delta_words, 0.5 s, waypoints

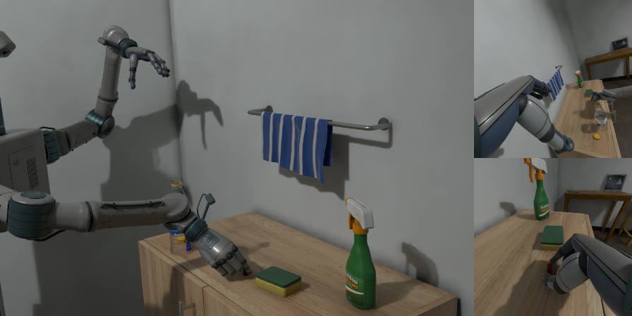R -12 539 1211, 53 79 30, 49 1 -87, 8, tips 15 30 122, 15 68 123, 6 36 86, -9 31 78, -18 33 70. L -289 85 1655, 15 89 -44, -88 32 35, 93, tips 15 10 122, 21 -103 119, 4 -105 123, -13 -106 119, -28 -102 98. Camera 561, -1 21 98, 100 5 0

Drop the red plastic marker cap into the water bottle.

R right 0 close 8t500508500i501493499m500500500r500500500l500500501 L right 0
